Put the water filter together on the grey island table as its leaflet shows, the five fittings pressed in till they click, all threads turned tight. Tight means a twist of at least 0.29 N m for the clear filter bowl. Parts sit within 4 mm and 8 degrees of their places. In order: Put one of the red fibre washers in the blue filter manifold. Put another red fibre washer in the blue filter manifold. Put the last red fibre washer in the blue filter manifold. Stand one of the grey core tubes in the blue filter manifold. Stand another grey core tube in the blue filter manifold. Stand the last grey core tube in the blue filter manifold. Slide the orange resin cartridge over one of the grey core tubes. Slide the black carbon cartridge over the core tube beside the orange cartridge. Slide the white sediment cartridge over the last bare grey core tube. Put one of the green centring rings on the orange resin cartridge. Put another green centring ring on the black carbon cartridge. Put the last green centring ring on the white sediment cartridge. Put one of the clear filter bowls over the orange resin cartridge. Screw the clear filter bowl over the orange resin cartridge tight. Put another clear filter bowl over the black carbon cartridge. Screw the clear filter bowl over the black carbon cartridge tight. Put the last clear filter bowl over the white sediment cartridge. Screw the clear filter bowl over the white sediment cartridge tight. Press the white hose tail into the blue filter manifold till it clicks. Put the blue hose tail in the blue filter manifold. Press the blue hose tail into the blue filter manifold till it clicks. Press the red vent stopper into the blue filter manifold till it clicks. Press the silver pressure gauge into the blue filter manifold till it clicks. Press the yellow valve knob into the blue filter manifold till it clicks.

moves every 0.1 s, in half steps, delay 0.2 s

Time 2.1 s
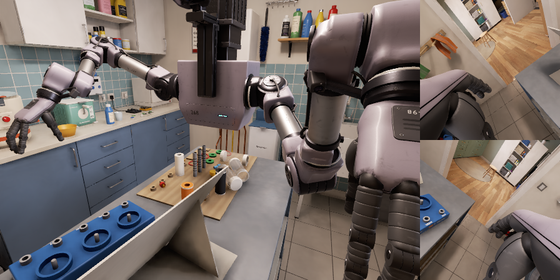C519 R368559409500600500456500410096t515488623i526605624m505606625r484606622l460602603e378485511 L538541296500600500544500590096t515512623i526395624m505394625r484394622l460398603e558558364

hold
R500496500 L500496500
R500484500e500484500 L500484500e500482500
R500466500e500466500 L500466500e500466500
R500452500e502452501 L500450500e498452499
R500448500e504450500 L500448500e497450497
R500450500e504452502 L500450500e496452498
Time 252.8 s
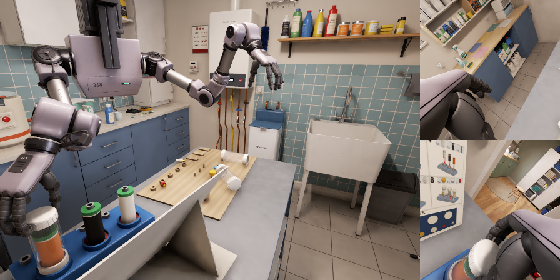C519 R410577346500600500494500400061t515508624i524584626m505585626r489540565l473538558e378562436 L550518469500600500439500579096t515512623i526395624m505394625r484394622l460398603e498535516

R500500500501396498500
R502498501501398498500
R502498501501398498500
R500498500503396499500
R497498501503396499500
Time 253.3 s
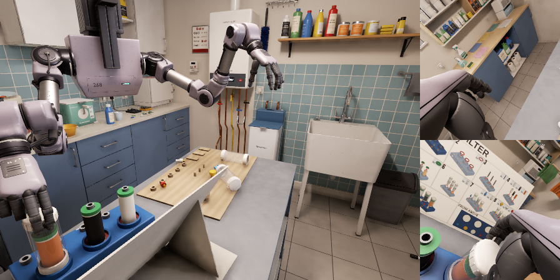C519 R410577347499600499577500436060t515509624i524584626m505585626r489540566l473538559e361564428 L550518469500600500439500579096t515512623i526395624m505394625r484394622l460398603e498535516

R497498501503396499500
R497500501503394499500
R498498499503400499500t500502500i500499500m500498500
R500498500503416499500t500505500i500496500m500495500
R500498500502434501500m500495500
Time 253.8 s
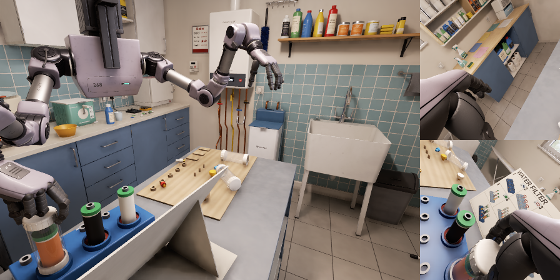C519 R410578347499600499597501526060t515509624i524584626m505585626r489540566l473538559e359549413 L550518469500600500439500579096t515512623i526395624m505394625r484394622l460398603e498535516

R499498502500454500500t500505500i500496500m500494500
R499496502500478500500t500499500i500495500m500498500
hold
Rt500501500i500499500m500498499
R500500500t500511499i500497499m500494498r500500499l500500499
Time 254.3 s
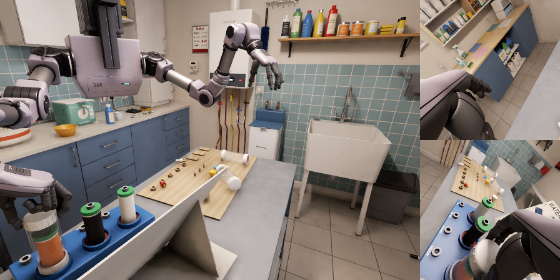C519 R409577347500600500576500564053t515511625i523579626m505579626r489540566l473538559e369527405 L550518469500600500439500579096t515512623i526395624m505394625r484394622l460398603e498535516

Rt501520498i499493499m500491498r500500497l500500497
R500500500500506500500t501526496i499489498m500488497
R503500499500522500500t502524496r500500497
R503500499500546500500t502525495i499488498m500487497r500500497l500500498
R503500499500570500500l500500498
R502500501500590500500r500500497l500500498
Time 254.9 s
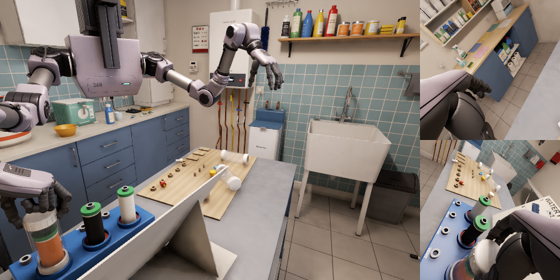C519 R410577347500600500583501556050t515513624i523578625m505578625r489540563l473538557e368531406 L550518469500600500439500579096t515512623i526395624m505394625r484394622l460398603e498535516

R503500499500600500500l500500498
R503500499499604497500r500501497l500501498
R501500498499602497500
R501500498500604500500
R502500496500606500500r500501498l500501498
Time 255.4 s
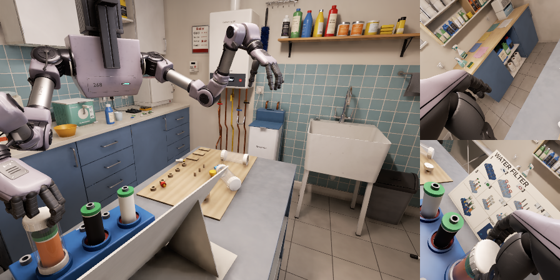C519 R410577347500600500597500476050t515513624i523578625m505578625r488541558l473538553e356556417 L550518469500600500439500579096t515512623i526395624m505394625r484394622l460398603e498535516

R502500496500606500500
R499500497499604502500
R499500497499604502500
R499500497499602502500
R499500497500604504500
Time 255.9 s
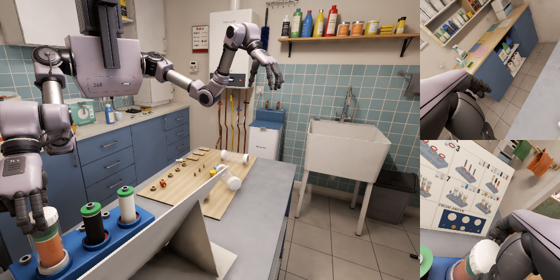C519 R410577347501600500536500407050t515513624i523578625m505578625r488542556l472539551e366566432 L550518469500600500439500579096t515512623i526395624m505394625r484394622l460398603e498535516

R499500497500606504500
R496500498499604502500
R496500498499604502500
R498500499501604503500
R498500499501598503500
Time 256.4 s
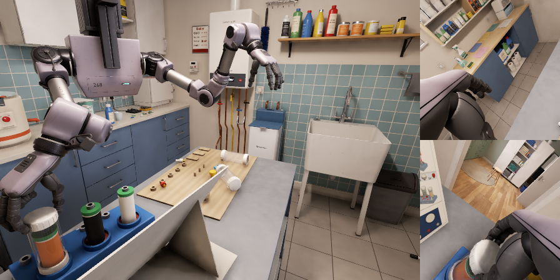C519 R410578346501600500446500416050t515513624i523577625m505577625r488542556l472539551e382558435 L550518469500600500439500579096t515512623i526395624m505394625r484394622l460398603e498535516

R498500499500586500500
R497500501500564500500t502514499i500494500m500493499l500501500
R497500501t501501500i500499500m500499500l500501500
R497500501t501500500i500501500m500501500l500499500
R497500501500496500500t500500499l500499500
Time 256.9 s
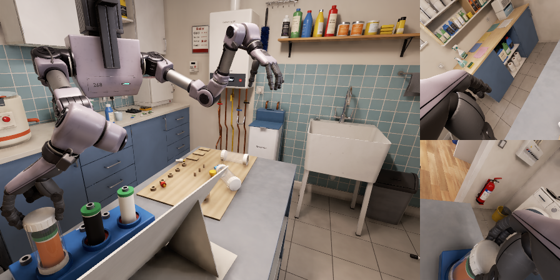C519 R409578346500600499404499474051t515512624i523578626m505578626r488542556l472540551e391536423 L550518469500600500439500579096t515512623i526395624m505394625r484394622l460398603e498535516

R500500500500482500500t500501500i500501500m500501500
R501502498500456500500t500501500i500502500m500502500
R502502501502430501500t500497500i500505500m500505500
R501502503502410501500i500505500m500505500r500499504l500499504
R502500501500400500500r500498506
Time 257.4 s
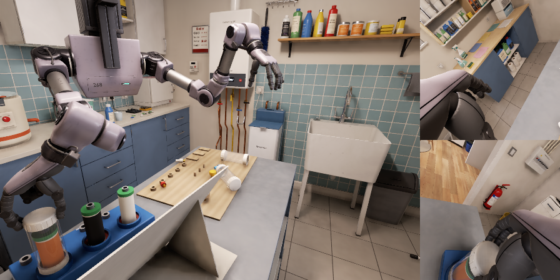C519 R409578346500600500411500454055t515510624i523579625m505580626r488542556l473539551e390541425 L550518469500600500439500579096t515512623i526395624m505394625r484394622l460398603e498535516

R500500500500398500500t500501500r500498508l500499505
R500500500500396500500i500501500l500499505
R503500499498396499500r500500504
R502500501498398499500
R502500501501398498500
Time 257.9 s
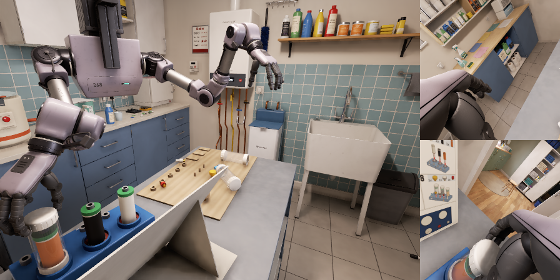C519 R410578346499600500483500402061t515508624i524584625m505584626r489540564l473537558e379561436 L550518469500600500439500579096t515512623i526395624m505394625r484394622l460398603e498535516

R502500501503396499500
R500500500501396498500
R501500503501396498500
R499498502503394499500
R500498500503396499500
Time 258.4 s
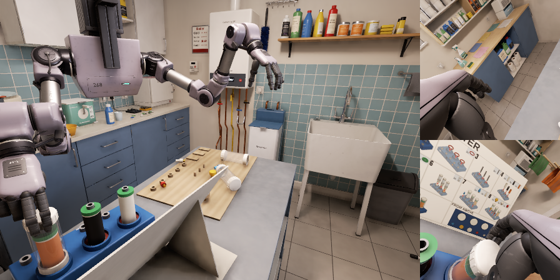C519 R410578347499600499569500428060t515509624i524584625m505584626r489540566l473537559e363565430 L550518469500600500439500579096t515512623i526395624m505394625r484394622l460398603e498535516

R498498499503394499500
R497500501503396499500
R497498501503398499500
R499498502504406500500t500504500i500497500m500497500
R500496500503420499500t500506500i500495500m500495500
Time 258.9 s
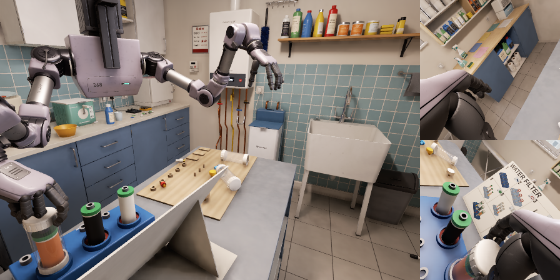C519 R410578347499600499599501514060t515509624i524584625m505584626r489540566l473537559e358552415 L550518469500600500439500579096t515512623i526395624m505394625r484394622l460398603e498535516

R500498500500438500500m500495500
R499498502500462500500t499500500i500495500m500495500
Rt500499500i500495500m500499500
Ri500495500
R500500500t500505500i500499500m500498499
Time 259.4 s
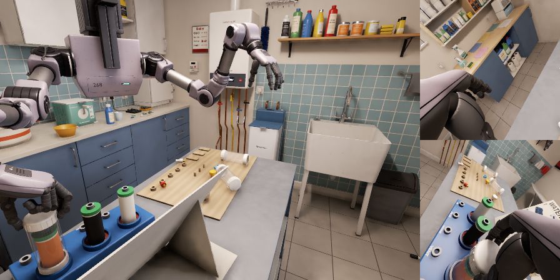C519 R410578347500600500576500565053t515511624i523579625m505579626r489540566l473537559e369528405 L550518469500600500439500579096t515512623i526395624m505394625r484394622l460398603e498535516

Rt500515499i500496499m500493498r500500498l500501499
R500500500500504500500t501523497i499491498m500489497r500500497l500500497
R500500500500510500500t501525496i499489498m500488497
R501500498500530500500t502525496i499488498m500488497r500500497l500500498
R501500498500554500500r500500497l500500498
R503500499500576500500l500500498
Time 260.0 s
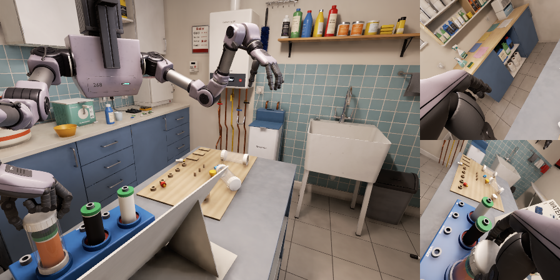C519 R410578347500600500578500562050t514513624i523577625m505578625r489540563l473537557e369529405 L550518469500600500439500579096t515512623i526395624m505394625r484394622l460398603e498535516

R503502499500594500500r500500497l500500498
R501502498500602500500
R501502498498604499500r500501497l500501498
R501502498498606499500
R499502497498604499500
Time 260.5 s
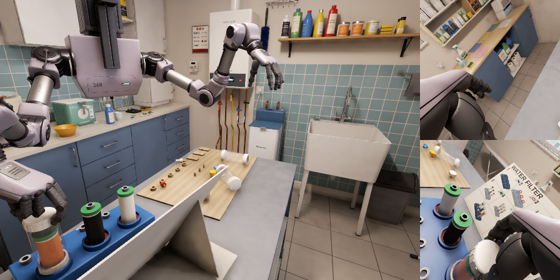C519 R410578347499600500600501498049t515513624i523577625m505578625r489540559l473537554e357553415 L550518469500600500439500579096t515512623i526395624m505394625r484394622l460398603e498535516

R500502496498604499500r500501499l500501499
R499502497500606500500
R499502497499606502500
R499502497499604502500r500501499l500501499
R497502497499602502500
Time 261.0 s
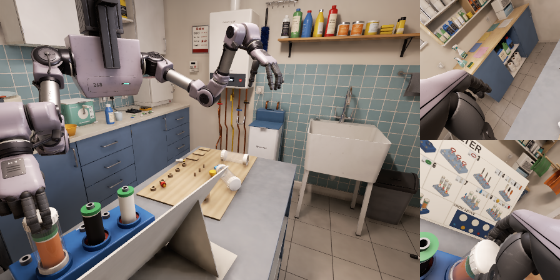C519 R410578347500600501556500417049t515513624i523577625m505578625r488542557l473539552e364565430 L550518469500600500439500579096t515512623i526395624m505394625r484394622l460398603e498535516

R496502498498604504500
R498502499500604504500
R498502499501604503500
R498502499499604502500
R497502501499604502500
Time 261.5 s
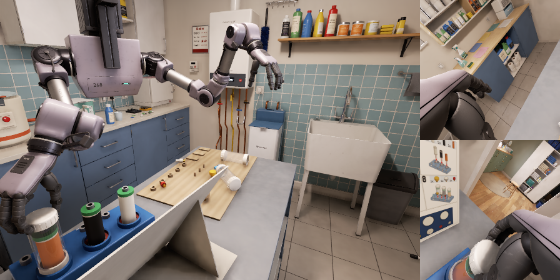C519 R410578346500600500466501406049t515513624i523577625m505577625r488543556l472540551e380560435 L550518469500600500439500579096t515512623i526395624m505394625r484394622l460398603e498535516

R497502501499596502500
R497502501499584502500t503522496i499490499m500489498
R497500501500552500500t501510499i500496499m500495499
R497500501t501500500i500501500m500500499
R497502501500500500500t500499500m500501500
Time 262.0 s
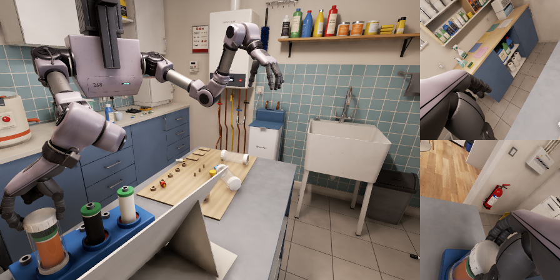C519 R409578346500600500406500466049t515513624i523577625m505577625r488543556l472540551e391539424 L550518469500600500439500579096t515512623i526395624m505394625r484394622l460398603e498535516

R500500500499492502500i500501500
R500500500500474500500t499500500i500501500m500501500
R500502500500448500500t499499500i500502500m500502500
R502504501500422500500t500497500i501505500m500505500r500499502l500499501
R502502501500408500500m500505500r500499505l500499504
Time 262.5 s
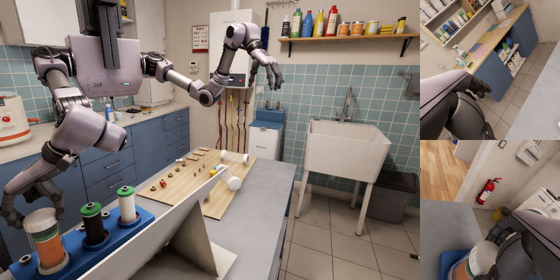C519 R409578346500600500405500467054t515510624i523578625m505579625r488543556l472540551e391538424 L550518469500600500439500579096t515512623i526395624m505394625r484394622l460398603e498535516

R502500501500398500500t500499500i500504500r500497506l500499504
R500500500500398500500t500501500r500498506l500499505
R500500500500396500500r500499505l500499504
R502500501500396500500r500500504l500499504
R502500501500396500500t500501500
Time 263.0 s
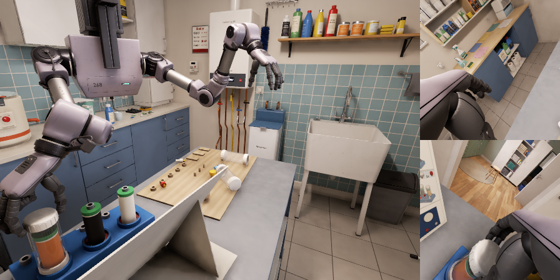C519 R410578346500600501460500408061t515508624i524584625m505584625r489540562l473539555e381559435 L550518469500600500439500579096t515512623i526395624m505394625r484394622l460398603e498535516

R502498501500396500500
R500498500501396498500
R502498501501394498500
R502500501501396498500
R500500500503396497500
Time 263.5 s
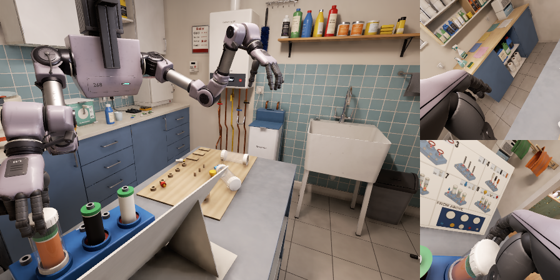C519 R410578347498600500551501414060t515509624i524584625m505584625r489540566l473538559e366565432 L550518469500600500439500579096t515512623i526395624m505394625r484394622l460398603e498535516

R497498501505396498500
R497498501503394499500
R499498502503396499500
R500498500503398499500t500501500i500499500
R498496499503410499500t500504500i500495500m500496500
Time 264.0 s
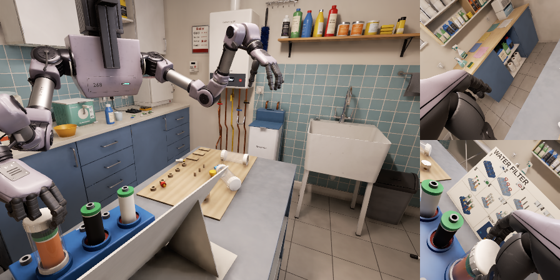C519 R410578347498600499600502491060t515509624i524584625m505584625r489540566l473538559e357555417 L550518469500600500439500579096t515512623i526395624m505394625r484394622l460398603e498535516

R499498502503428499500t500505500m500495500
R499498502502444501500t500505500i499495500
R502498501500470500500t500499500i500495500m500495500
Rt500501500i500499500m500499500
R499500502t500511499i500497500m500496499r500500499l500500499
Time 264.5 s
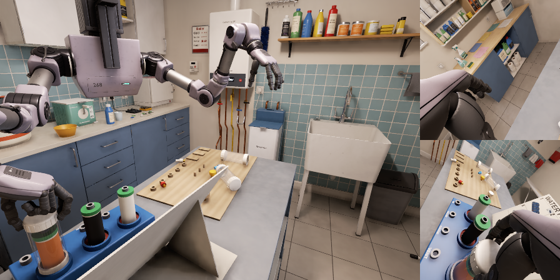C519 R409578347500600500579500561053t515512624i523580625m505580625r489540566l473538559e369529405 L550518469500600500439500579096t515512623i526395624m505394625r484394622l460398603e498535516

Rt500522497i500493499m500494498r500500497l500500497
Rt501526496i499490499m500491498
Rt501524496r500500497
R502500501500504500500t501525496i499488499m500488498r500500497l500500498
R503500499500516500500i499488498l500500498
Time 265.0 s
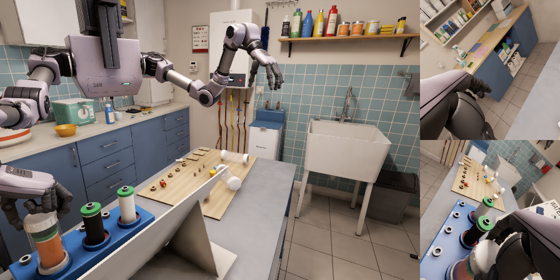C519 R409578347500600500577501564050t515513624i523578625m505579625r489540563l473538557e369528405 L550518469500600500439500579096t515512623i526395624m505394625r484394622l460398603e498535516

R503500499500540500500r500500497l500500498
R503502499500562500500t502525495r500501497l500501498
R503502499500582500500
R503502497500598500500r500501498l500501498
R503502497498604499500
